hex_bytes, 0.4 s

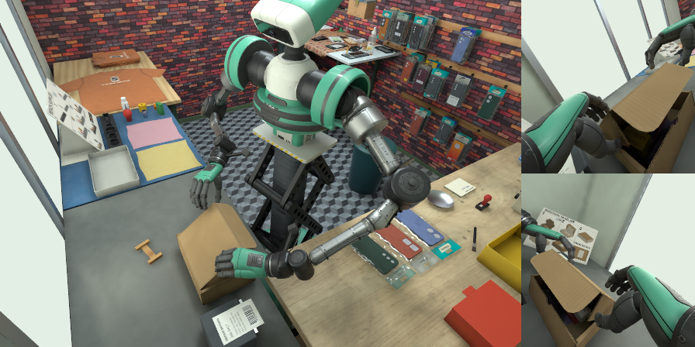R -154 713 710, 1 84 -55, -50 -47 -73, 51, tips 16 13 124, 21 80 125, 4 79 126, -13 79 122, -27 82 109. L -68 748 502, -47 83 28, 87 50 -1, 51, tips 16 -15 124, 21 -81 126, 4 -79 125, -13 -79 122, -27 -81 109. Base. Camera 869, 1 63 77, 100 -2 0

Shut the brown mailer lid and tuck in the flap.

B2185580487F7458967A57EC80D8028017F28008008008008008008008008008007FB8058028117F87FEAF67FB7997F38018117FE800816801800836800800836800800800800
